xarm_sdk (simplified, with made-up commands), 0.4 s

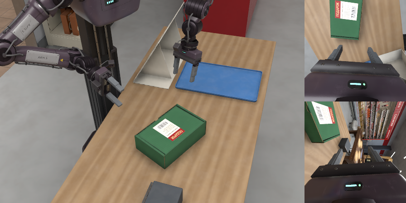R 384 -207 258, 96 10 -26, 26 3 97, 80. L 435 85 236, 5 -26 -97, -99 -10 -2, 80. Base. Camera 1316 -760 1168, -60 45 -66, 64 77 -5
right.set_servo_cartesian([384.0, -206.8, 258.0, 105.1, 0.2, 95.9])
right.set_gripper_position(621)
left.set_servo_cartesian([435.2, 84.8, 236.2, -178.5, -15.1, -84.4])
left.set_gripper_position(615)
base.move(0.0, 0.0, 0.0)

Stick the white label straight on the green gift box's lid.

right.set_servo_cartesian([385.3, -208.4, 257.1, 105.1, 0.0, 95.8])
left.set_servo_cartesian([436.5, 82.6, 235.2, -178.7, -14.9, -84.4])
left.set_gripper_position(612)
base.move(0.2, -0.1, 0.0)
